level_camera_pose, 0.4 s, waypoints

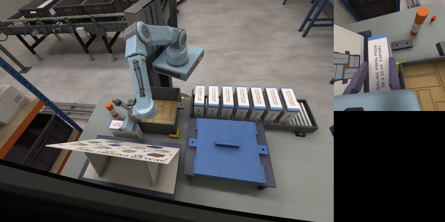R -298 640 429, -77 62 14, 16 -2 99, 48. Base. Camera 813, -9 80 59, 99 12 0
R426660357423562514516498599048 B500500500

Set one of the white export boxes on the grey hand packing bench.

R390660366422562513516498599039
